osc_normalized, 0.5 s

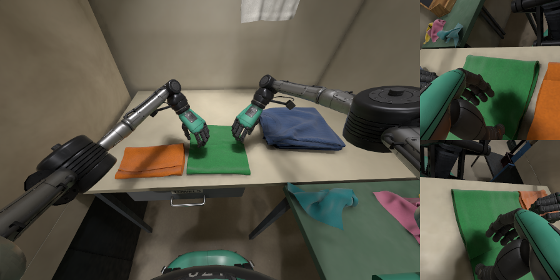R 553 -184 913, 8 1 -100, -65 75 -5, 46, tips 15 16 124, 21 77 125, 4 77 125, -13 78 122, -27 80 109. L 531 41 913, 8 -1 -100, 66 75 4, 47, tips 15 -16 124, 21 -78 125, 4 -77 126, -13 -78 122, -27 -80 109. Base. Head -3 41. Camera 117 -4 1344, 70 -4 -72, -5 -100 0

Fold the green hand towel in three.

[0.000, 0.000, 0.000, 0.000, 0.000, 0.000, 0.04, 0.000, 0.000, 0.000, 0.000, 0.000, 0.000, 0.000, 0.000, 0.000, 0.000, 0.000, 0.000, 0.000, 0.000, 0.000, 0.000, 0.000, 0.002, 0.000, 0.000, 0.000, 0.03, 0.000, 0.000, 0.000, 0.000, 0.000, 0.000, 0.000, 0.000, 0.000, 0.000, 0.000, 0.000, 0.000, 0.000, 0.000, 0.335, 0.007, 0.005, 0.000, 0.000]
